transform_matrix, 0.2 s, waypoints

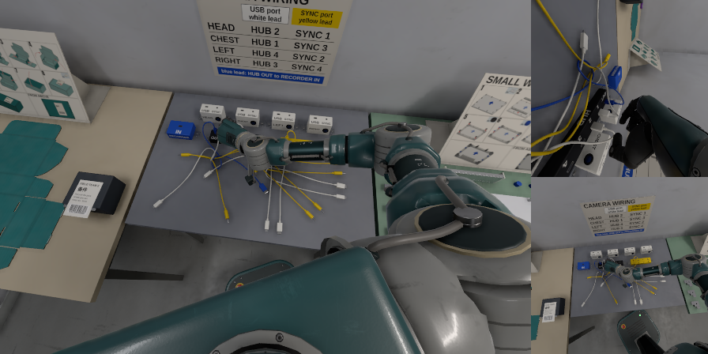R 588 -70 91, 73 -34 -59, 45 89 3, 9, tips 18 30 106, 18 64 108, 7 44 74, -10 41 65, -21 39 59. Base. Head -18 65. Camera 110 -22 741, 39 -13 -91, -31 -95 0
matrix: -0.520 0.449 0.727 0.588 0.290 0.893 -0.344 -0.070 -0.803 0.032 -0.595 0.091; gripper: 0.009; thumb: 0.018 0.030 0.106; index: 0.018 0.064 0.108; middle: 0.007 0.044 0.074; ring: -0.010 0.041 0.065; little: -0.021 0.039 0.059
base: 0.000 0.000 0.000
head: -0.316 1.142

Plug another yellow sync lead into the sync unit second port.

matrix: -0.634 0.475 0.610 0.579 0.333 0.880 -0.339 -0.071 -0.698 -0.011 -0.716 0.092; thumb: 0.018 0.030 0.107; index: 0.017 0.064 0.108; ring: -0.010 0.040 0.066; little: -0.021 0.040 0.059
